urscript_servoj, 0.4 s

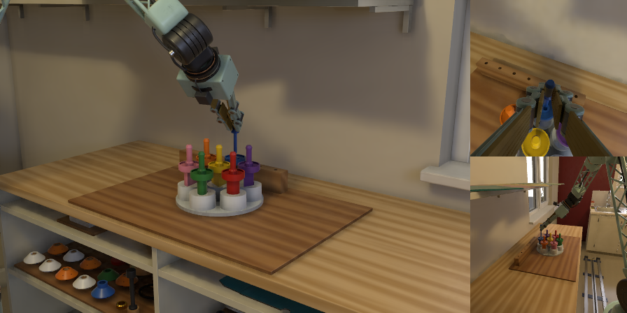R joints 62 26 110 62 52 -120, 590 -538 1097, 69 19 -70, 26 -96 0, 13. Torso joints 43. Base. Camera -573 -1493 1423, 75 61 -27, 63 -78 0
servoj([1.0746, 0.4489, 1.9163, 1.0833, 0.9135, -2.1011])
rq_move(235)
set_torso([0.043])
set_base([0.000, 0.000, 0.0000])

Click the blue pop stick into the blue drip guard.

servoj([1.0724, 0.4580, 1.9269, 1.0907, 0.8968, -2.1202])
rq_move(255)
set_base([0.000, 0.000, 0.0001])
